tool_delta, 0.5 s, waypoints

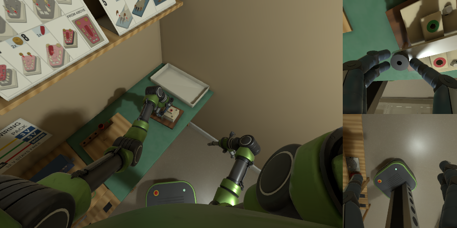R 303 863 254, 3 100 6, 89 0 -46, 126, tips 0 -75 146, 12 74 147, -12 74 147. L -66 839 507, -14 99 -10, 83 17 53, 33, tips 0 26 145, 12 -24 147, -12 -24 147. Base. Camera 970, 0 86 51, 100 0 0

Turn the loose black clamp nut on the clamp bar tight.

R500500500500500500500 L500502500499491442501t500499501i500500500m500500500 B500499500
